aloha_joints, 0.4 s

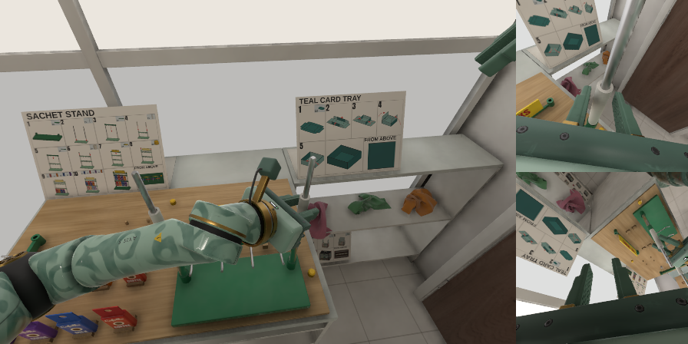R joints 115 69 -74 86 -120 132 -81, 444 -405 514, 28 31 -91, -84 53 -8, 30. L joints 56 16 -75 121 41 -71 61, 389 -134 276, 48 -75 -46, -84 -53 -1, 33. Torso joints 445. Base. Head -7 42. Camera 117 -11 629, 73 -9 -68, -12 -99 0
[0.983, 0.273, -1.312, 2.114, 0.708, -1.234, 1.060, 0.30, 2.014, 1.205, -1.290, 1.506, -2.096, 2.311, -1.418, 0.27, 0.445, 0.000, 0.000, 0.000, -0.125, 0.741]

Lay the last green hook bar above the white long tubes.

[1.097, 0.435, -1.255, 2.354, 1.045, -1.436, 1.129, 0.27, 2.013, 1.204, -1.290, 1.504, -2.096, 2.310, -1.419, 0.27, 0.445, 0.000, 0.000, 0.000, -0.125, 0.741]
